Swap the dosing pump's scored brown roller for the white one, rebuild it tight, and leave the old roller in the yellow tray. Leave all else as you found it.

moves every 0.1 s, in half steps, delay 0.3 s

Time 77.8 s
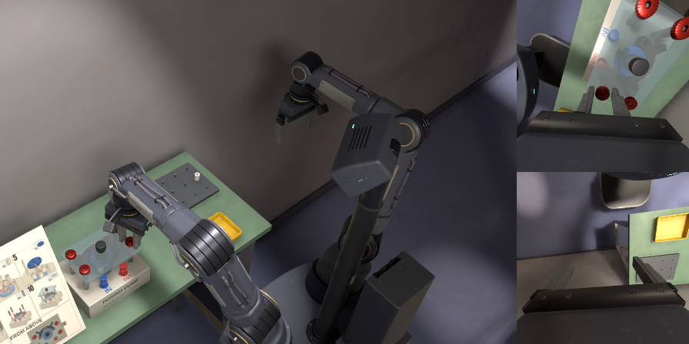C545 R563810602500600500427500432110e627757556 L460838512500600500415500553032e508760453

L501498497500618500500
L502498499500610500468
L502500499500568500500
L502500499502522499500
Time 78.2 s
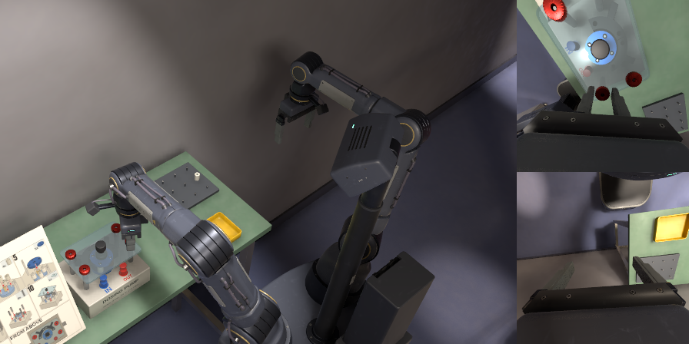C545 R563810602500600500427500432110e627757556 L460838512500600500498500600032e507760453

hold
hold
hold
L502498499500492500500
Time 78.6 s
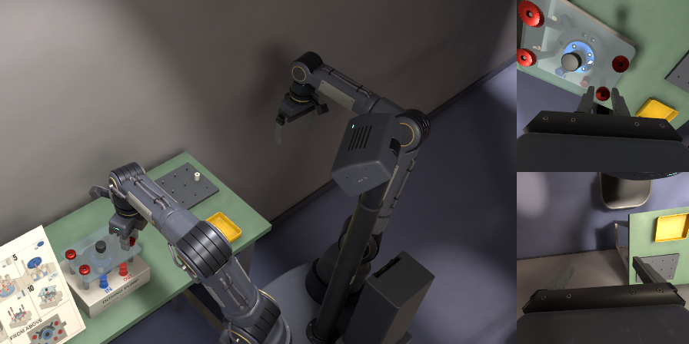C545 R563810602500600500427500432110e627757556 L460838513500600500539500592026e507761452

L502498499500452500500
L502496499500408500500
L502496499500386500500
L502496499500382500500
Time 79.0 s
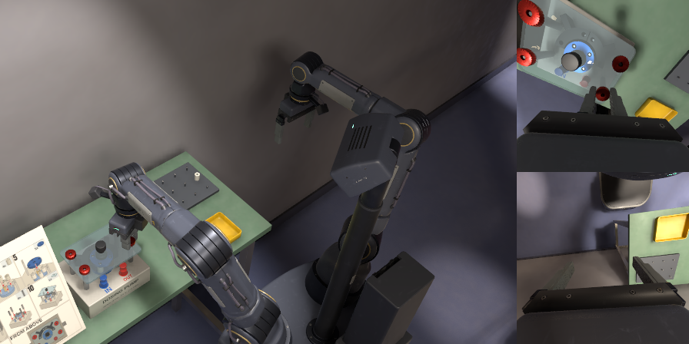C545 R563810602500600500427500432110e627757556 L460838513500600500532500595025e507760452

L502496499500384500500
L502496499500386500500
L500496500500384500500
L500496500499382498500
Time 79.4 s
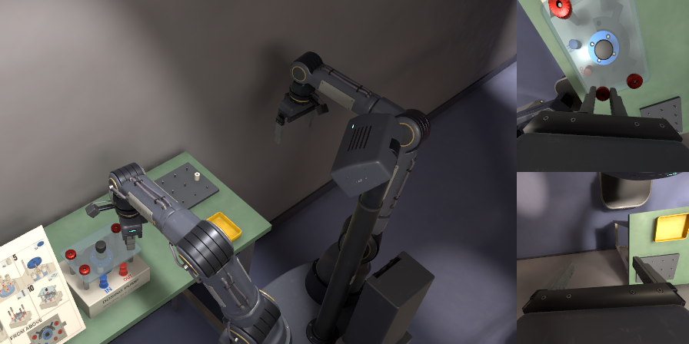C545 R563810602500600500427500432110e626757556 L460838512500600500460500592025e508760453

L500494500499384498500
L501494502500384500500
L500494500500384500500
L498494501500384500500
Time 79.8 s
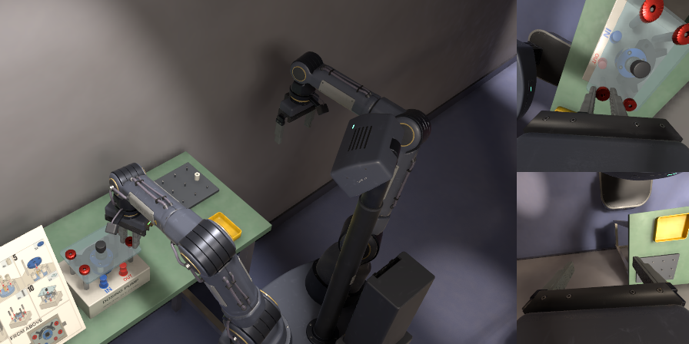C545 R563810602500600500427500432110e626757556 L460838512500600500402500518025e508760454

L498494501500384500500
L498494501500384500500
L498494501501384502500
L498494501501384502500
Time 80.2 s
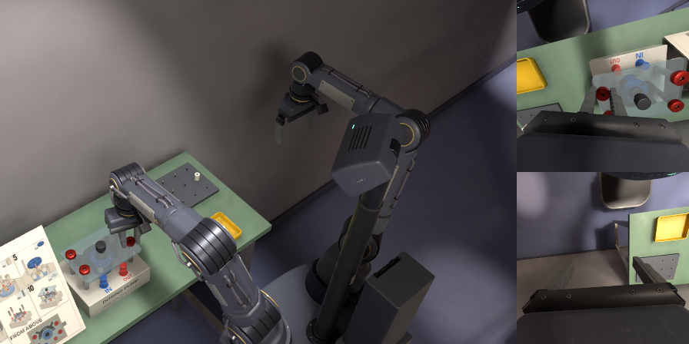C545 R563810602500600500427500432110e626757556 L460838512500600499424500436025e509759454

L498492501501384502500
L497492499501382502500
L497492499498384501500
L497492499498386501500
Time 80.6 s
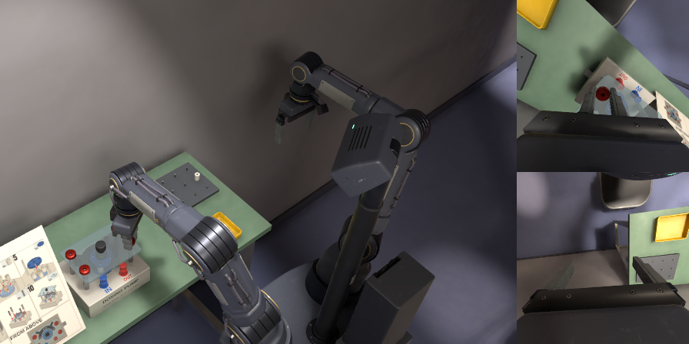C545 R563810602500600500427500432110e626757556 L460838512501600500500500400025e510759455

L497492499498384501500
L499496498501382502500
L499498498501382502500
L499498498500392500500
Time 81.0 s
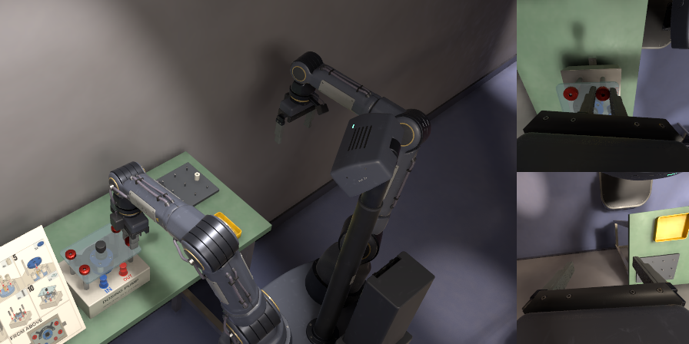C545 R563810602500600500427500432110e626757556 L460837513501600500577499436025e510759456

L499498498500432500500
hold
hold
hold
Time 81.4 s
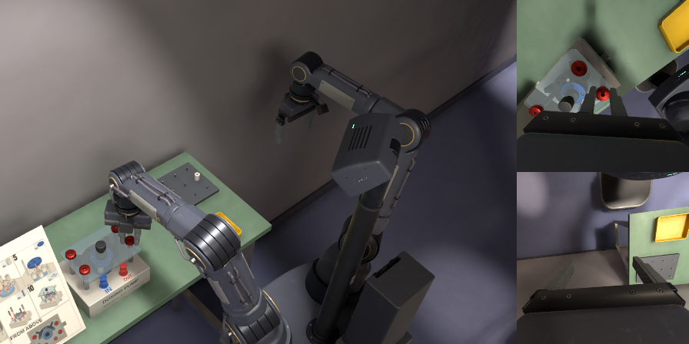C545 R563810602500600500427500432110e626757556 L460837513500600500599500512025e511759456

L501486497
L503474501500506500500
L515464512500534500500
L529462528500568500500
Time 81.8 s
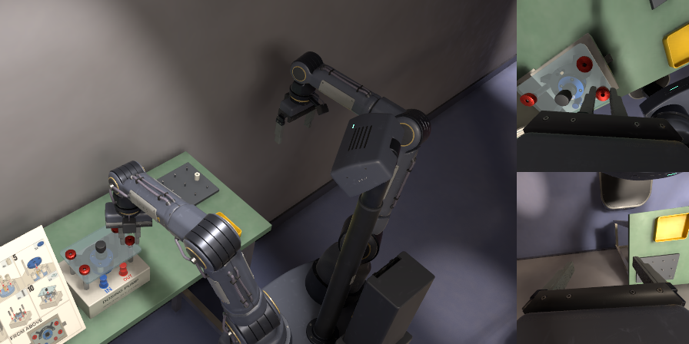C545 R563810602500600500427500432110e626757556 L460836513500600500599500516025e511759456

L543474545500588500500
L550492555500596500500
L550516555500600500500
L545538546500600500500e481506519
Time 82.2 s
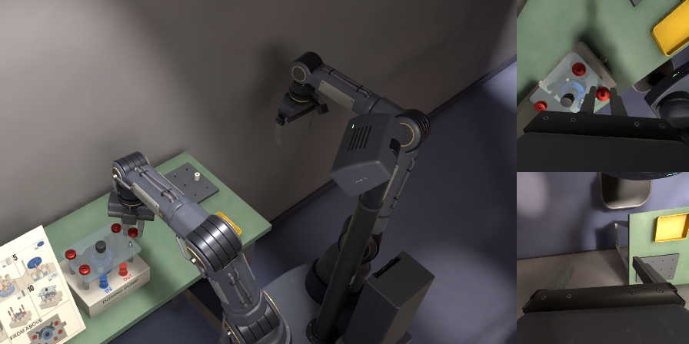C545 R563810602500600500427500432110e626757556 L463830516500600500599500490025e511758455

L532560531500600500500
L516574516502600499500
L508578506502600499500
L504582501500602500500
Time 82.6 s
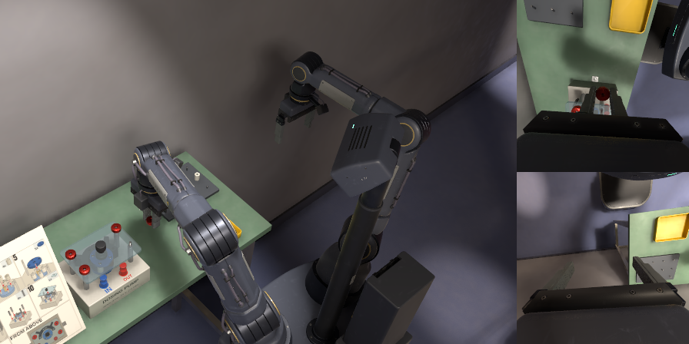C545 R563810602500600500427500432110e626757556 L473833527500600499566500425025e509759459

L502580499500600500500
L501580497502598499500
L501572497502590499500
L501558497501574502500
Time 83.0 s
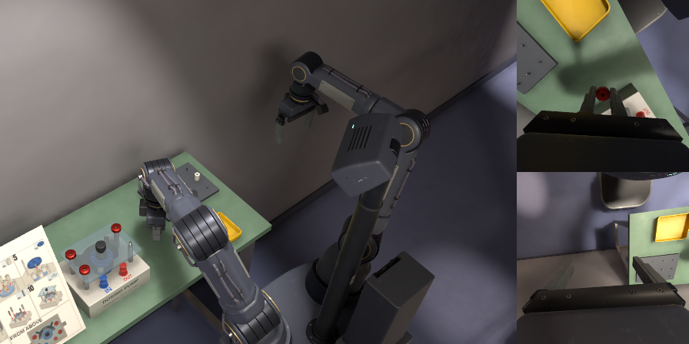C545 R563810602500600500427500432110e627757556 L475852530500600499486499401025e502762465

L502544499501544502500
L502530499500516500500
L501514497500502500500
L501504497
